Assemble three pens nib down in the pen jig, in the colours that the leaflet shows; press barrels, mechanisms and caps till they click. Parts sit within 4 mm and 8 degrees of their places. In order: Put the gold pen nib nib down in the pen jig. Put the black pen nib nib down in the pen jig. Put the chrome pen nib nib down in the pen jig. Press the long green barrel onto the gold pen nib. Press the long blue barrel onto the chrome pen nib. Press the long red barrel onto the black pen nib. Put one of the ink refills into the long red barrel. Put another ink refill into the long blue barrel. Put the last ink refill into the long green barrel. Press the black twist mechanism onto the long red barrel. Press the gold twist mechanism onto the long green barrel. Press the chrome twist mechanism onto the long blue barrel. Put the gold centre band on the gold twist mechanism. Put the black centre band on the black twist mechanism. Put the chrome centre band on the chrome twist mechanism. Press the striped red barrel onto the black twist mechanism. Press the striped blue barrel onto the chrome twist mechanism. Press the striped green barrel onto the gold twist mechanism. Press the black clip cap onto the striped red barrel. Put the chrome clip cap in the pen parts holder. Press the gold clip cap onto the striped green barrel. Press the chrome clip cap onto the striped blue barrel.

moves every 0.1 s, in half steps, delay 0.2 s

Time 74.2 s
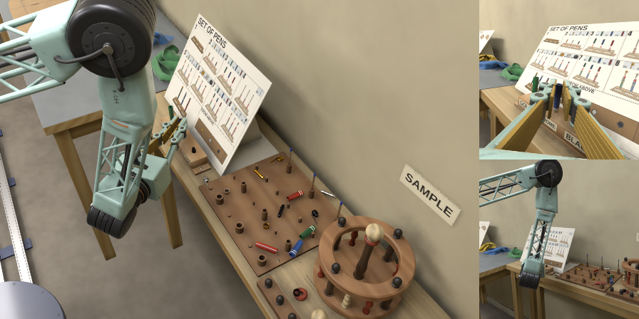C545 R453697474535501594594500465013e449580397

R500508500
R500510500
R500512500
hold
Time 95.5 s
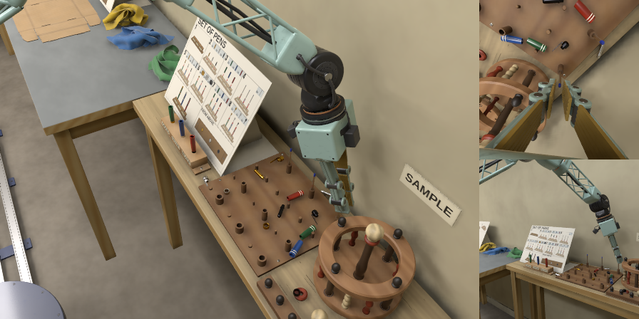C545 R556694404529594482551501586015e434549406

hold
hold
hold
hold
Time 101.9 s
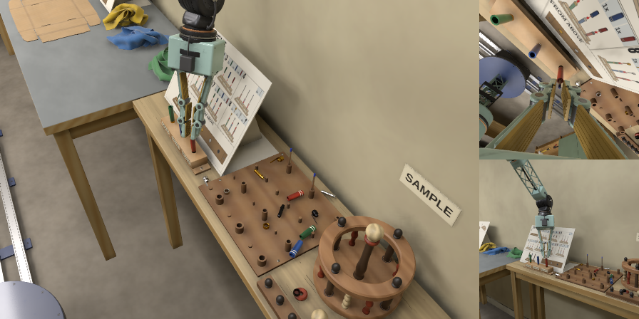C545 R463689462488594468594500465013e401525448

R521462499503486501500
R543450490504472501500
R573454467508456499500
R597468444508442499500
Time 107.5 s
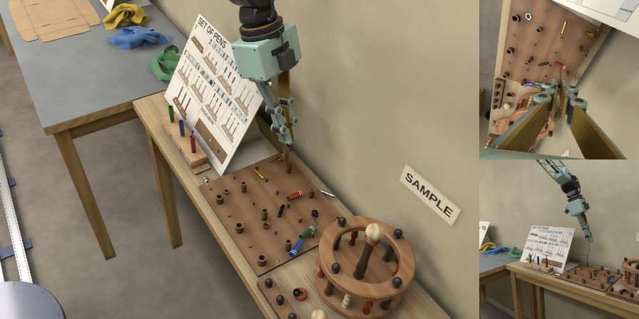C545 R517664434524595478575496566004e405517423

R392486568503548509500
R393492571501548508500
R394496573501548508500
R396502575499548509500
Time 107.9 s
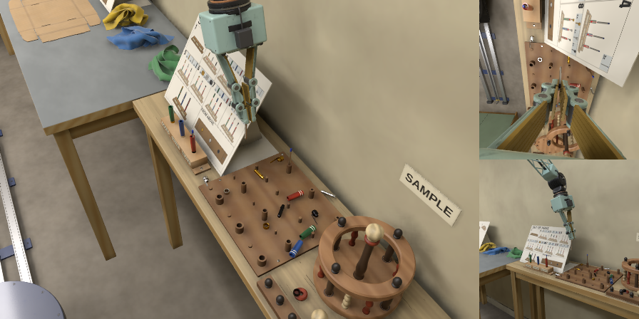C545 R494660448513596474593497536004e395511431

R397508576498550507500
R397514578497552505500
R399522578496552506500
R402530573496552506500
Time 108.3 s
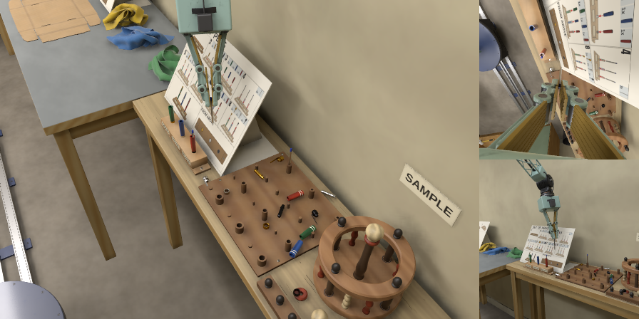C545 R473661464502596471600499501004e389511441

R417538561496546506500
R437540544495538504500
R466534524497524505500
R488522508
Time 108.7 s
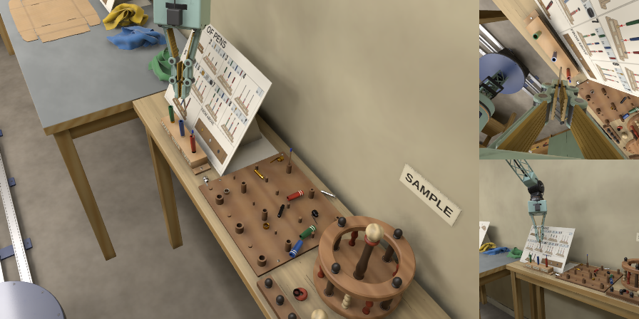C545 R455668477491594467595498469004e387515452

R498512501
hold
hold
hold
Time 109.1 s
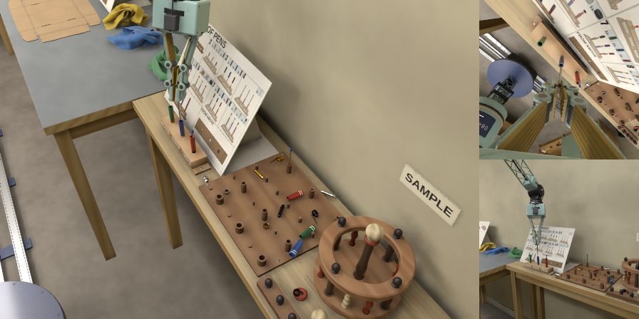C545 R454671478488594468594501465004e389517453

R500510500
R502522499
R502534499
R500542500
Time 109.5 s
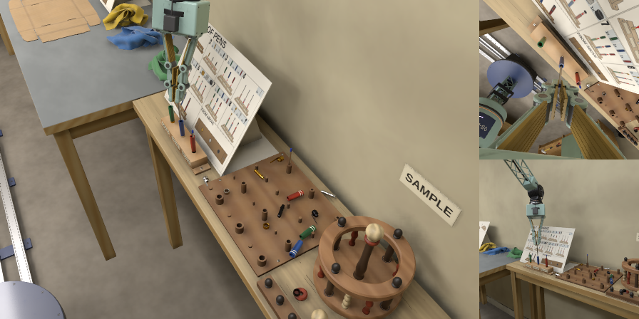C545 R454673478488594468594500465004e390518453

R500546500
R500544500
R500534500
R500526500
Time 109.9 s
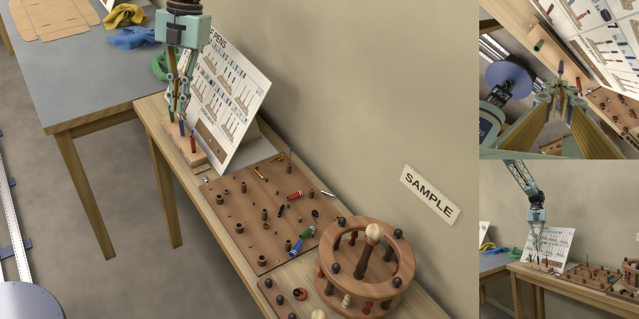C545 R454682478487594468594501465004e394522456

R500516500
R501508502
hold
R500500500
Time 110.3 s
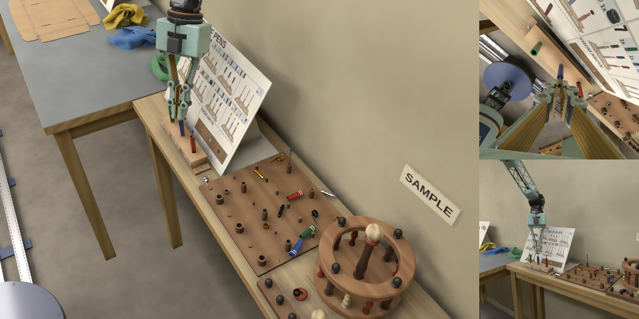C545 R454686478488594468594500465004e395524457

hold
hold
R500506500
R500512500
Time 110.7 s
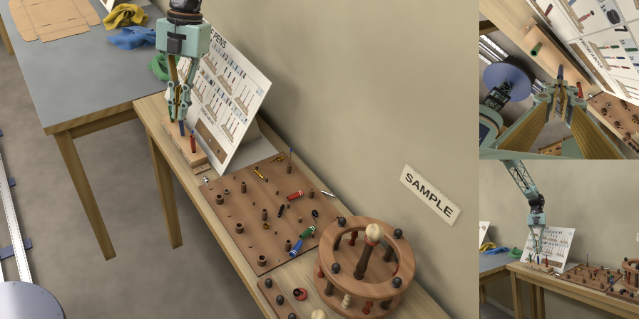C545 R454686478488594468594500465004e395524457

R500514500
R500510500500500500510
R500506500500500500507
hold
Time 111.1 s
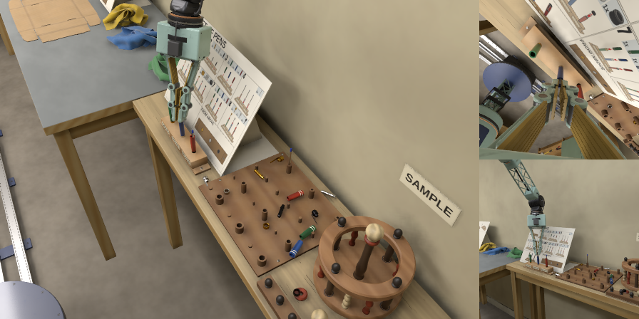C545 R454688478488594468594500465007e396526457

hold
hold
hold
hold
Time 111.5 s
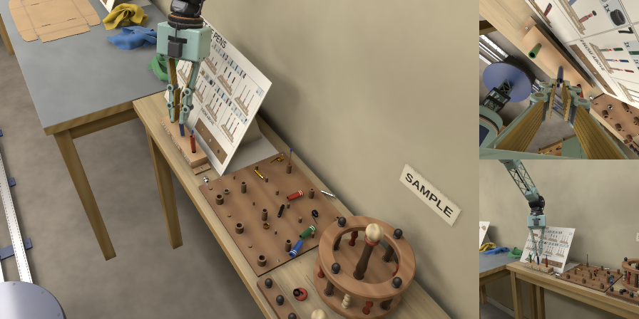C545 R454689478488594468594500465013e396526458

R501492502
R503480501502498499500
R506462492504486501500
R511448477509472503503
R524448458513454506500
